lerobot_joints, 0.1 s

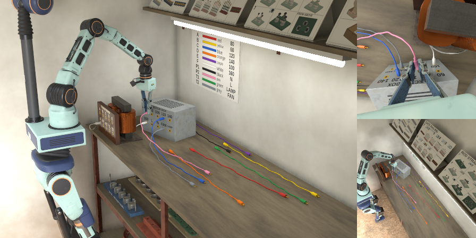R joints -33 35 -20 96 14 50 -16, 528 165 155, 3 1 -100, -40 92 0, 12. Torso joints 423. Base. Camera -508 -2234 966, 43 85 -31, 89 -46 -1
{"j1.pos": -32.9, "j2.pos": 34.6, "j3.pos": -19.6, "j4.pos": 96.3, "j5.pos": 14.4, "j6.pos": 50.0, "j7.pos": -16.2, "grip.pos": 9, "t1.pos": 422.9, "forward.pos": 0.0, "left.pos": 0.0, "turn_left.pos": 0.0}

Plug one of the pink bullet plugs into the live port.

{"j1.pos": -34.8, "j2.pos": 38.6, "j3.pos": -19.5, "j4.pos": 96.0, "j5.pos": 16.7, "j6.pos": 46.7, "j7.pos": -9.5, "grip.pos": 0, "t1.pos": 422.9, "forward.pos": 0.0, "left.pos": 0.0, "turn_left.pos": 0.0}
